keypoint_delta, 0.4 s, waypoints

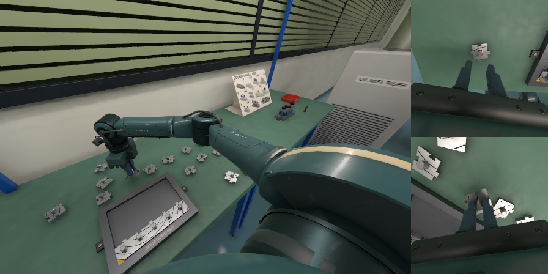R -298 432 363, -1 100 1, -3 -1 100, 13. L -429 387 30, 1 100 0, 86 -1 51, 28. Base. Camera 496, 0 59 81, 100 0 0

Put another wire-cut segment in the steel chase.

R553499455515501517490501480 L500500500504500502496500497 B500500500
